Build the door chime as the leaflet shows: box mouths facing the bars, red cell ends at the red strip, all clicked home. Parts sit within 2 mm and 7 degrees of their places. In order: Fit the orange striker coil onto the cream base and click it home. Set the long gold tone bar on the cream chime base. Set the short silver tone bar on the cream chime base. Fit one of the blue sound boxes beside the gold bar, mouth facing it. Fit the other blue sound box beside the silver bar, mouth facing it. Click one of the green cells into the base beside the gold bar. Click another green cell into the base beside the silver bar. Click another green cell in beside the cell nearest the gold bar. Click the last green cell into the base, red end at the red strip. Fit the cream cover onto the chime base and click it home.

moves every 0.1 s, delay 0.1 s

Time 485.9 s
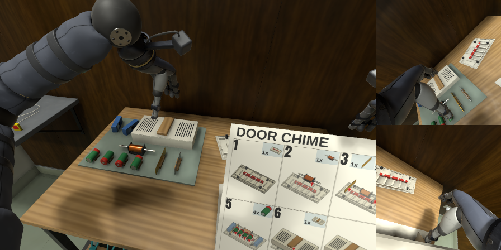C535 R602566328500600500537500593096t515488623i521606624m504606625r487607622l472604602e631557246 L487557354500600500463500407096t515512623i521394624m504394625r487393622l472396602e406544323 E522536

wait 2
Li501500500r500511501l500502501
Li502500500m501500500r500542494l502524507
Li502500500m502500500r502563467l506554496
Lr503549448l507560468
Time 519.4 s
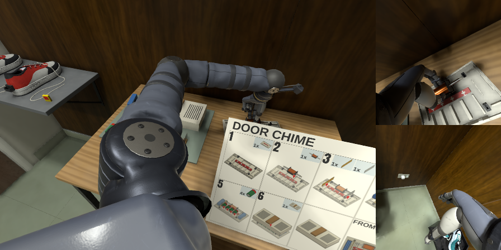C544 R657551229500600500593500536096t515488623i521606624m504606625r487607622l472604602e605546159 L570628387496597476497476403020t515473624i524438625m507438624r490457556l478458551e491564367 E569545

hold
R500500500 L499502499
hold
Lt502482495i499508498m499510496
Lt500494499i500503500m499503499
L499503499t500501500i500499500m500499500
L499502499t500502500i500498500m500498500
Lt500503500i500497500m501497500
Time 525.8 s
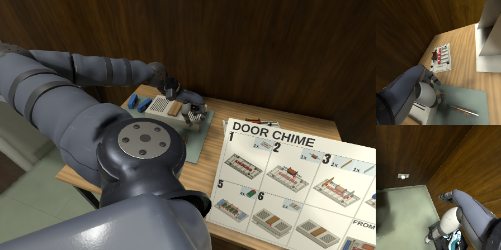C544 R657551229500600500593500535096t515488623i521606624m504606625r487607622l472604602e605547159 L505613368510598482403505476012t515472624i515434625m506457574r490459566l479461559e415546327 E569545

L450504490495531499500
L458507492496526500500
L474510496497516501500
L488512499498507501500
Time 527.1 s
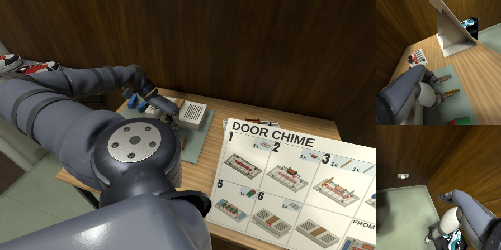C544 R657551229500600500593500535096t515488623i521606624m504606625r487607622l472604602e605547159 L484622364502596472402507518009t515471624i515436625m506457574r490459566l479461559e414554326 E569545

L500512500t500497500i500504500
R500500500 L500510500t500497500i500504500
L500508500t500497500i500504500
L500505500t500497500i501504500
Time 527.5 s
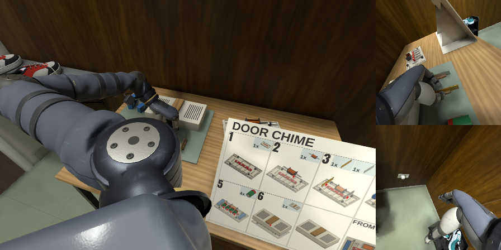C544 R657551229500600500593500535096t515488623i521606624m504606625r487607622l472604602e605547159 L484627364502596472402507518004t515467624i516440625m506457574r490459566l479461559e415555327 E569545

L500502500t500497500i501505500
Lt500496500i501505500
Li500505500
Lt500496500
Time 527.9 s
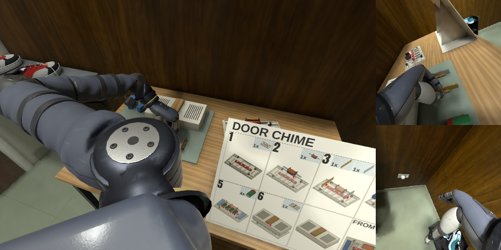C544 R657551229500600500594500535096t515488623i521606624m504606625r487607622l472604602e605546159 L484628364502596473402507518000t515463624i517446626m506457574r490459566l479461559e415556328 E569545

Lt500496500
Lt501491497i502511496m500500499l500500499
Lt502482492i504521490m500500497r500500497l500500497
Lt503474487i506528485l501500497
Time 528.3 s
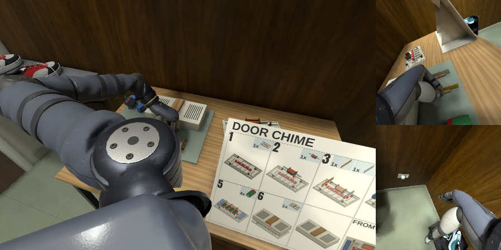C544 R657551229500600500593500535096t515488623i521606624m504606625r487607622l472604602e605546159 L484628364502596473402507518000t515461625i516448626m506457574r490459566l479461559e415556328 E569545

Lm500500497r500500497
Lt503474488m500500497r500500497l501499498
L500498500m500500497l500500498
L500494500m500500497r500500497l500500498
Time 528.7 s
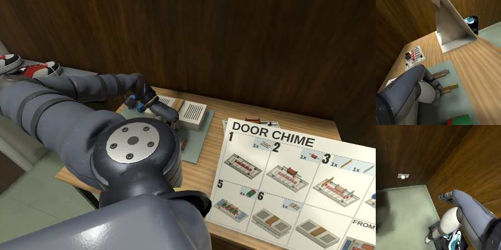C544 R657551229500600500593500535096t515488623i521606624m504606625r487607622l472604602e605546159 L484628364502596473402507518000t515460624i517450625m506456570r490459562l479461556e415556328 E569545

L500488500m500500497r499500497l500500498
L500481500
L504469500i505526486m500500497r500499498l500499498
L511462502500499500500
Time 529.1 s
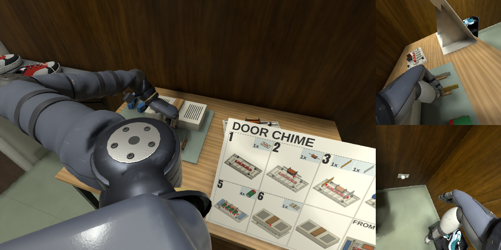C544 R657551229500600500593500535096t515488623i521606624m504606625r487607622l472604602e605546159 L484621364502596473402507518000t515460624i517450625m506456566r490459558l479460553e414553326 E569545

L528469506500496500500
L546482510500495500500m500499498r499499499l500499499
L556493512500494500500
L558499513500493500500
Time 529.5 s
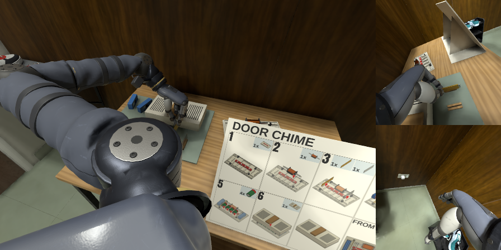C544 R657551229500600500594500535096t515488623i521606624m504606625r487607622l472604602e605547159 L496610367503596473401507513000t515460624i517450625m506456564r490458557l479459552e417551331 E569545

L556500513500493500500t504474487r500499499
L556500513501493500500
L557500513501493500500
L557500513501493500500
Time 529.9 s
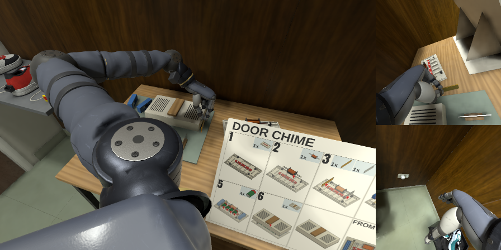C544 R657551229500600500594500535096t515488623i521606624m504606625r487607622l472604602e605546159 L523610373505596473400506502000t515460623i517450625m506455563r490457556l478459551e434550349 E569545

L557502513501493499500
R500500499 L554506512501494499500
L539516509500496500500
L522524506500497500500
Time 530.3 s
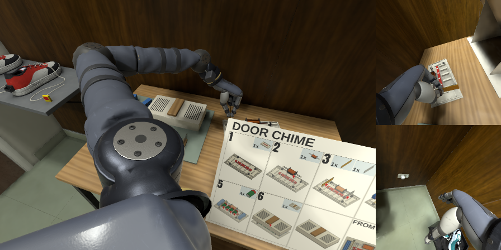C544 R657551229500600500594500535096t515488623i521606624m504606625r487607622l472604602e605546159 L545611377508596474400507494000t515460623i517450625m506455563r490457556l478459551e447551358 E569545

R499500501 L508522503
R499499501 L501514501
L498507500
L499502500
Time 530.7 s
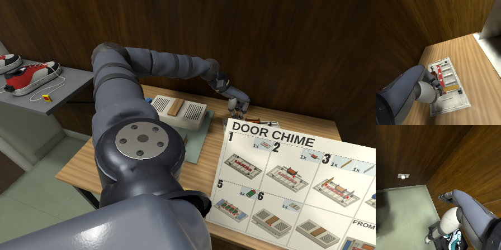C544 R657551229500600500594500535096t515488623i521606624m504606625r487607622l472604602e605546159 L550620379508596474401506492000t515460623i517450625m506455563r490457556l478459551e453552361 E569545

R500500499 L501500500t505475488
L501500500501500500500
hold
L499500500
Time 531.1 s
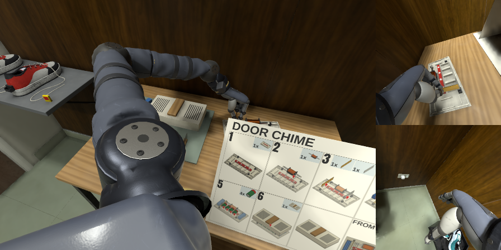C544 R657551229500600500593500535096t515488623i521606624m504606625r487607622l472604602e605546159 L551620379508596475401507492000t515460623i517450625m506455563r490457556l478459551e453552361 E569545

hold
R500500500
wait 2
L499503500501496500500
L498506500503494499500
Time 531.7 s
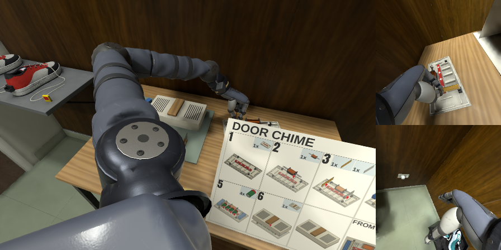C544 R657551229500600500594500535096t515488623i521606624m504606625r487607622l472604602e605546159 L550620379508596475401507492000t515460623i517450625m506455563r490457556l478459551e453552361 E569545

L498508500505496499500
L499508500505499500500
L499507500504501500500
L500505500503501500500
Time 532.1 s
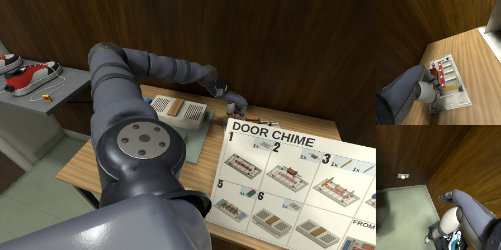C544 R657551229500600500593500535096t515488623i521606624m504606625r487607622l472604602e605546159 L550624379510598481401508487000t515460623i517450625m506455563r490457556l478459551e452552360 E569545

L499503499502501500500
L500502499501500500500
L501502499501497500500
L502501499501495500500
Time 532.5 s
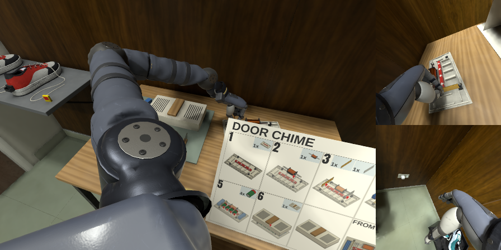C544 R657551229500600500593500535096t515488623i521606624m504606625r487607622l472604602e605546159 L550625379510598484401509487000t515460623i517450625m506455563r490457556l478459551e452552360 E569545

L501500499
L500500499
L500500499
hold
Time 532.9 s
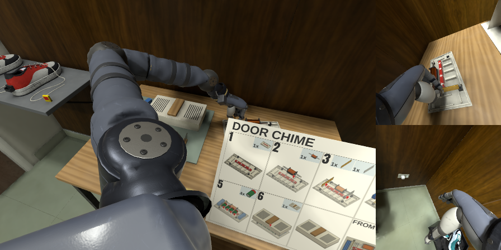C544 R657551229500600500593500535096t515488623i521606624m504606625r487607622l472604602e605546159 L550626379511598485402509484000t515460623i517450625m506455563r490457556l478459551e451552360 E569545

hold
L500500499499501499500
L500500498498502498500
L499500498497502499500
L500501499497501500500
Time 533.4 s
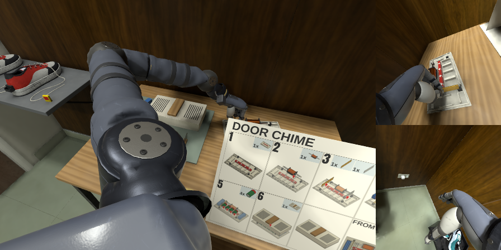C544 R657551229500600500593500535096t515488623i521606624m504606625r487607622l472604602e605546159 L550626378512598483402510485000t515460623i517450625m506455563r490457556l478459551e451552360 E569545

L500501500497500500500
L500501500496499500500t506474488
L499501500497498500500
L498501500499497500500
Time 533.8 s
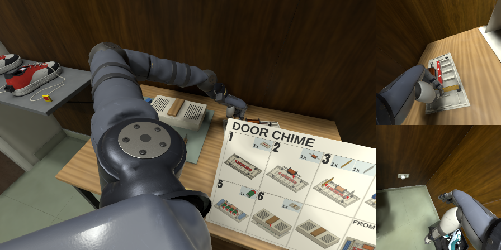C544 R657551229500600500593500535096t515488623i521606624m504606625r487607622l472604602e605546159 L550626378512597479402509485000t515460623i517449625m506455563r490457556l478459551e452552360 E569545

R500500499 L499501500499499500500
L501501500499502500500
L501502500499502500500
L500503500499500500500
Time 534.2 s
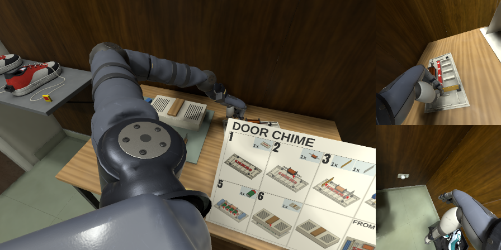C544 R657551229500600500593500535096t515488623i521606624m504606625r487607622l472604602e605546159 L550627378512597477402509484000t515460623i517450625m506455563r490457556l478459551e453552361 E569545

L499503500499499500500
L500503500
L500502500499500500500
hold
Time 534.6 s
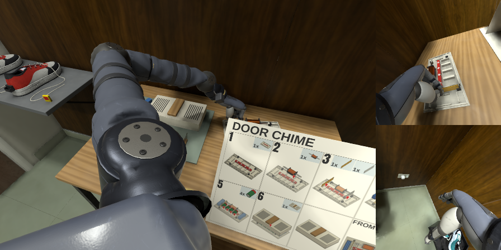C544 R657551229500600500593500535096t515488623i521606624m504606625r487607622l472604602e605546159 L550628378513596476402509483000t515460623i517450625m506455563r490457556l478459551e453553361 E569545

hold
L500501500t504480492i503520491
Lt502493498i501507498
Lt500501500i500499500
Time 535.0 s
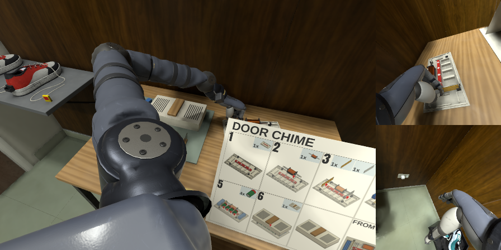C544 R657551229500600500593500535096t515488623i521606624m504606625r487607622l472604602e605547159 L550628379513596475402509483000t515460624i517449625m506455563r490457556l478459551e453553361 E569545

Lt500502500i500498500
R500500501 L499500500t500503500i499497500
L498499500t501503500i499492501
L498498499t500506500i498488500m500501505r500501502l500501501
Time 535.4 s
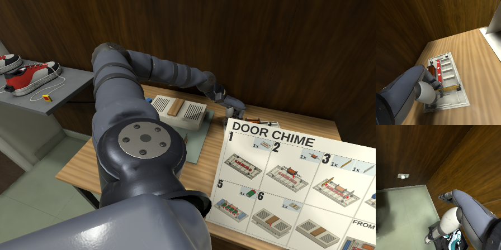C544 R657551229500600500593500535096t515488623i521606624m504606625r487607622l472604602e605546159 L550628379512596475402508483000t515464624i517449626m506455563r490457556l478459551e453553361 E569545

L499496500t500505500i498486498m500502507r500502506l501502505
L499492500t500502500i499493498r500501504l500501504
L500486500i500498500m500500502r500501503l500501503
L500479500i500502501m500500502r500500502l500500502
